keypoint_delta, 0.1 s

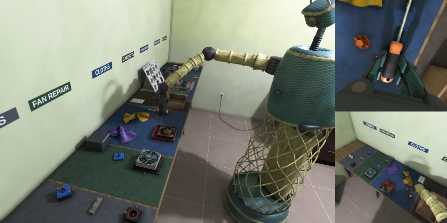R 2 826 1519, 1 100 9, 24 -9 97, 32. Base. Camera 858, 3 48 88, 100 -6 0

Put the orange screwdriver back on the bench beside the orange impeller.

R500505500508497530492503469 B500500500
